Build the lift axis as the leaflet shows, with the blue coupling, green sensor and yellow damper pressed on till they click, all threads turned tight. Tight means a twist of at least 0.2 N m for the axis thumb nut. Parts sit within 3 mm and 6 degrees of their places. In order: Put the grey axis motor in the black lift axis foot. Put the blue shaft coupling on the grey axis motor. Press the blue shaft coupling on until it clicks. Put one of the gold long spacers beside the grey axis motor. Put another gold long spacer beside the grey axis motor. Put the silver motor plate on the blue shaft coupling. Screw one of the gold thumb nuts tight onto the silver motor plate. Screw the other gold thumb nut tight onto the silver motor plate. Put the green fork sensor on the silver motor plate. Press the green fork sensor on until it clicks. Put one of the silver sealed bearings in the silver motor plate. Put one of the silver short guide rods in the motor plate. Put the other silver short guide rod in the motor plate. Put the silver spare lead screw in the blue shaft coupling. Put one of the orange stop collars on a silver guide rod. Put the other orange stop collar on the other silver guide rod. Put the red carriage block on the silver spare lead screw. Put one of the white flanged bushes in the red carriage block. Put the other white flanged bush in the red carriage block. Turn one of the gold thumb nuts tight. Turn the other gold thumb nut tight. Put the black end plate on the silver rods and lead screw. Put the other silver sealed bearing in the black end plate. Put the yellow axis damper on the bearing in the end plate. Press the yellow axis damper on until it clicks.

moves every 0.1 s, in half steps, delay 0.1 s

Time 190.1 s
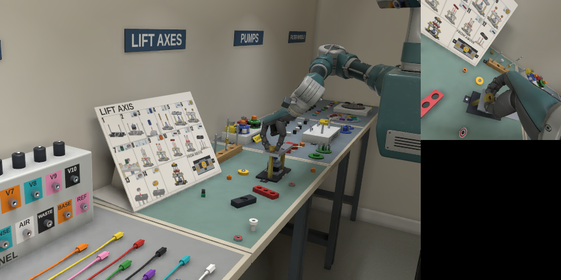C516 R557595583500600500425500566018t513530624i524562625m506564624r490542556l478542551e613528638

R500500498500500500500
hold
R500500498
hold
hold
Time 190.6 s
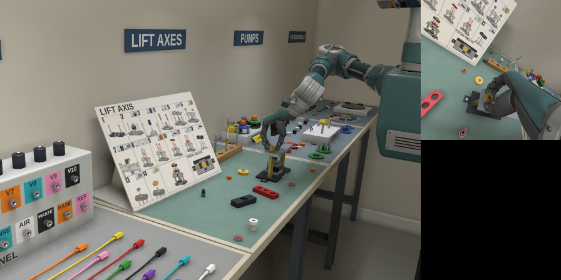C516 R557595583500600500425501566018t514530624i525562626m506564625r490542556l478542551e613528638

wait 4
R502502498t503509498i498495498m500496499
R502504498t500501500i500499500m500499500
R502504498502498498500t500499500i500501500m500501500
R502502498500490498500t500499500i500501500m500502500
R502496498500460500500t500498500i500502500m500503500
